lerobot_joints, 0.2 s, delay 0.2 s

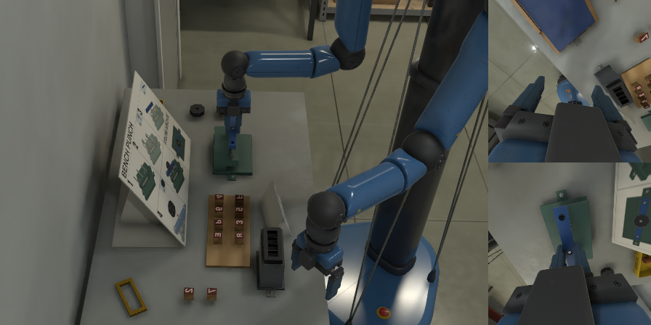R joints 28 -10 107 0 -97 -77, 339 -353 114, 0 0 -100, 75 -66 0, 20. L joints 0 27 75 0 -102 0, 594 215 198, 0 0 -100, 0 -100 0, 94. Torso joints 816. Base. Camera 1352 772 1430, -50 -52 -69, -75 66 4
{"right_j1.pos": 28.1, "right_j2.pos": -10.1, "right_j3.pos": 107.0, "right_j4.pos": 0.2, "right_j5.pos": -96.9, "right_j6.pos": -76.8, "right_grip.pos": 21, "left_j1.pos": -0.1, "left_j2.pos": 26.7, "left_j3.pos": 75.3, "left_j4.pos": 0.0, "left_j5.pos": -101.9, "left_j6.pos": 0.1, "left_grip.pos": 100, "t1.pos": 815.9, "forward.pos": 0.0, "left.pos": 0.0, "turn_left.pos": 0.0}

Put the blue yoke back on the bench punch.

{"right_j1.pos": 28.0, "right_j2.pos": -10.1, "right_j3.pos": 103.8, "right_j4.pos": 0.1, "right_j5.pos": -93.6, "right_j6.pos": -76.7, "right_grip.pos": 0, "left_j1.pos": -0.1, "left_j2.pos": 26.6, "left_j3.pos": 75.3, "left_j4.pos": 0.0, "left_j5.pos": -101.9, "left_j6.pos": 0.1, "left_grip.pos": 100, "t1.pos": 816.0, "forward.pos": 0.0, "left.pos": 0.0, "turn_left.pos": 0.0}
